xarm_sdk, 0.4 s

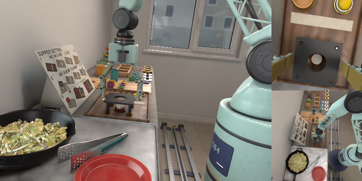R 474 -313 80, 0 0 -100, -97 24 0, 142. Base. Camera 596 599 385, -20 -94 -28, -98 18 9
arm.set_servo_cartesian([473.8, -312.6, 79.5, 179.8, 0.2, -104.0])
arm.set_gripper_position(686)
base.move(0.0, 0.0, 0.0)

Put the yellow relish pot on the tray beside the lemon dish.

arm.set_servo_cartesian([474.4, -344.9, 118.0, 179.9, 0.2, -104.0])
base.move(0.1, 0.2, 0.0)
